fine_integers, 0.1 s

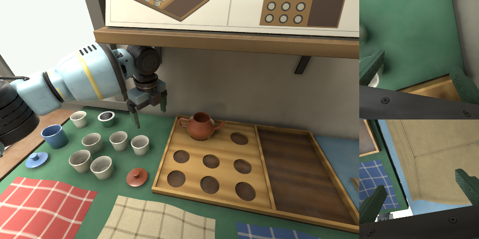R 383 -484 1026, 0 0 -100, 0 -100 0, 110. L 645 204 848, 7 4 -100, 85 -53 4, 106. Base. Head 12 40. Camera 231 17 1206, 75 15 -64, 20 -98 0
38290,-48448,102559,-31411,-10,-16,11000,64538,20364,84780,-27425,-15197,-1296,10561,0,0,0,2011,7001

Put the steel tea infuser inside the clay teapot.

38285,-48448,102572,-31418,-9,-15,11000,64329,22146,84875,-28434,-12942,-1936,10161,-10,1,0,2009,6999
